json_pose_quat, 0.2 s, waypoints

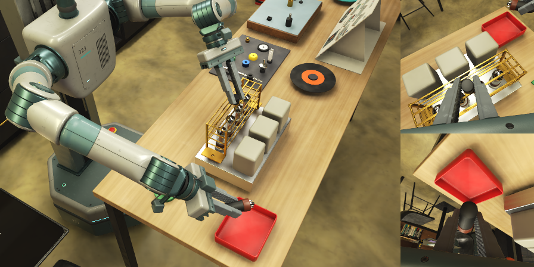R 845 -359 142, 54 42 -73, -62 79 0, 28. L 713 -53 215, 53 -27 -80, -45 -90 0, 23. Base. Camera 1019 -884 1048, -30 59 -75, 89 46 0
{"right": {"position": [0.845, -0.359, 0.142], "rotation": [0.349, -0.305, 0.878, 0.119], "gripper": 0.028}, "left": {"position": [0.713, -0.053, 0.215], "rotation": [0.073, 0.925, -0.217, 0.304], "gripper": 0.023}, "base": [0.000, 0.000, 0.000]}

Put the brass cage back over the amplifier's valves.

{"right": {"position": [0.845, -0.359, 0.143], "gripper": 0.000}, "left": {"position": [0.712, -0.052, 0.200], "gripper": 0.000}, "base": [0.000, 0.000, -0.001]}
